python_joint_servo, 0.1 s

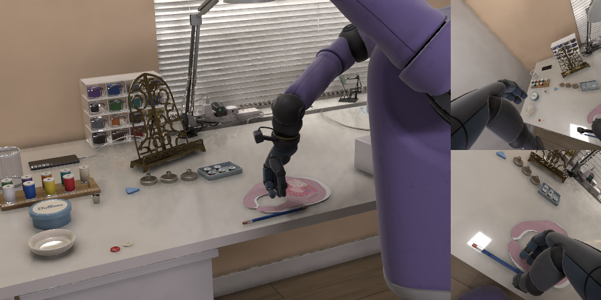R joints 89 36 -110 105 66 -76 127, 463 -176 58, -26 32 -91, 57 -71 -41, 27, tips 17 19 106, 26 62 107, 7 62 107. L joints 135 -2 -79 69 -93 100 -108, 473 -64 550, 0 0 -100, -100 0 0, 83, tips 17 11 104, 26 -92 107, 7 -92 107. Torso joints 320. Camera 91 1081 601, 35 -88 -32, -93 -36 -4
right.servo_j([1.550, 0.630, -1.917, 1.830, 1.144, -1.321, 2.215])
right.gripper.move(0.027)
right.move_thumb(0.017, 0.019, 0.106)
right.move_index(0.026, 0.062, 0.107)
right.move_middle(0.007, 0.062, 0.107)
left.servo_j([2.355, -0.039, -1.384, 1.213, -1.621, 1.749, -1.892])
left.gripper.move(0.083)
left.move_thumb(0.017, 0.011, 0.104)
left.move_index(0.026, -0.092, 0.107)
left.move_middle(0.007, -0.092, 0.107)
torso.move(0.320)

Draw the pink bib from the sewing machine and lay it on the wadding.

right.servo_j([1.609, 0.539, -1.880, 1.807, 1.179, -1.412, 2.212])
right.gripper.move(0.026)
right.move_index(0.026, 0.061, 0.107)
right.move_middle(0.007, 0.061, 0.107)
left.servo_j([2.354, -0.039, -1.385, 1.213, -1.622, 1.748, -1.892])
